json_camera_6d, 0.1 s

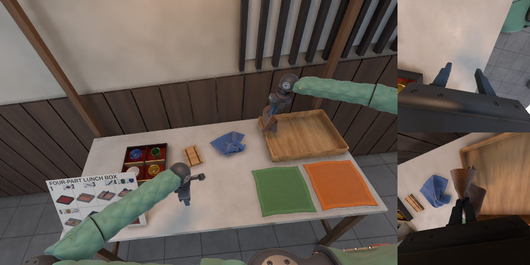R 418 -111 1227, -18 67 72, 98 8 17, 8. L -54 301 1002, 10 67 74, 6 74 -67, 55. Base. Camera 1878, -10 -66 -74
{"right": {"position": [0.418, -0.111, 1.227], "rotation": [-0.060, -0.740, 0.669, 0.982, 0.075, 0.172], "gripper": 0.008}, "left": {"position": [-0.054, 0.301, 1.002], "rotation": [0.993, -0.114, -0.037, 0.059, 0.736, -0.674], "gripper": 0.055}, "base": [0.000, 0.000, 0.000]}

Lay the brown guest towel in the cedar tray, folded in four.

{"right": {"position": [0.440, -0.126, 1.250], "rotation": [-0.052, -0.742, 0.669, 0.974, 0.110, 0.197], "gripper": 0.005}, "left": {"position": [-0.054, 0.301, 1.002], "rotation": [0.993, -0.114, -0.037, 0.060, 0.736, -0.674], "gripper": 0.055}, "base": [0.000, 0.000, 0.000]}
